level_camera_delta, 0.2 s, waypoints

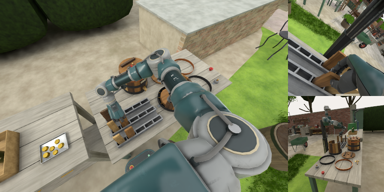R -144 640 242, 0 100 0, 52 0 -85, 10, tips 15 32 124, 24 56 126, 6 57 125, -10 40 65, -21 39 59. Base. Head -31 58. Camera 836, 0 85 53, 100 0 0

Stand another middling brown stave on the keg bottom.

R500491501500500500490t503526490i497487495m499490494r500500497l501501497 B500500500
